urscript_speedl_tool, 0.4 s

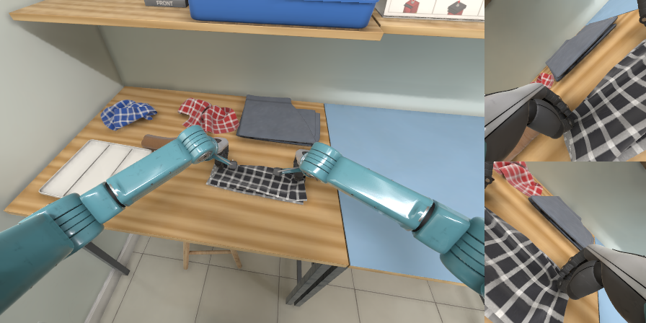R 170 538 409, 0 100 2, 19 -2 98, 0, tips 17 42 122, 22 56 125, 4 55 123. L -67 537 458, 0 100 3, -21 3 -98, 1, tips 16 -41 122, 21 -57 124, 4 -57 124. Base. Head 9 49. Camera 1332, 0 75 66, 100 0 0

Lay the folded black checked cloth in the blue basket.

speedl(in_tool([-0.001, -0.007, -0.060, -0.02, -0.01, -0.01]), a=5) # right
rq_move(255) # right
set_thumb([-0.001, 0.002, 0.000]) # right
set_index([0.000, 0.000, 0.000]) # right
set_middle([0.000, 0.000, 0.000]) # right
speedl(in_tool([-0.001, 0.011, -0.059, 0.03, 0.00, -0.02]), a=5) # left
rq_move(255) # left
set_thumb([0.000, 0.000, 0.000]) # left
set_index([0.000, 0.000, 0.000]) # left
set_middle([0.000, 0.000, 0.000]) # left
set_base([0.000, 0.000, 0.000])
set_head([0.00, 0.00])
